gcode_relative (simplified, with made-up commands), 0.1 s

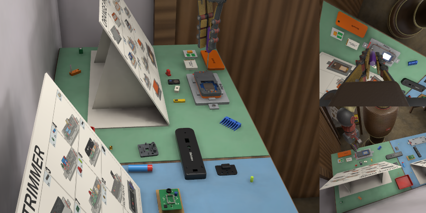R 336 -443 918, 0 1 -100, -29 96 1, 14. Base. Camera 839 571 1418, -29 -80 -53, -94 33 2

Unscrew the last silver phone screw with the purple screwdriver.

G91 G1 X0.6 Y-0.4 Z-0.1 A0.0 B0.0 C0.0 S5.1
